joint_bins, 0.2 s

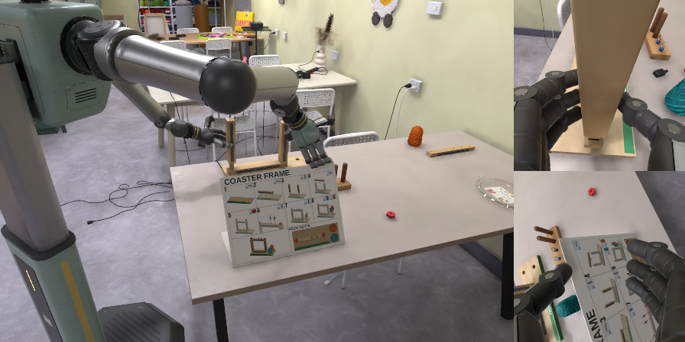R joints 108 97 -121 112 -46 -30 -113, 505 -586 1111, 56 -27 -78, -78 -51 -37, 58, tips 0 -39 145, 23 37 146, 0 37 147, -23 37 147. L joints 66 8 -136 57 26 -20 -167, 708 -54 925, 73 -54 -41, -60 -80 0, 31, tips 0 25 144, 23 -24 146, 0 -24 147, -23 -24 146. Torso joints 926. Base. Camera -414 -974 1594, 72 49 -49, 57 -82 1

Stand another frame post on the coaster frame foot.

128 128 128 128 128 128 128 117 128 128 128 128 128 128 128 128 128 128 128 128 128 128 128 127 128 128 128 32 128 128 128 128 128 128 128 128 128 128 128 128 128 128 128 128
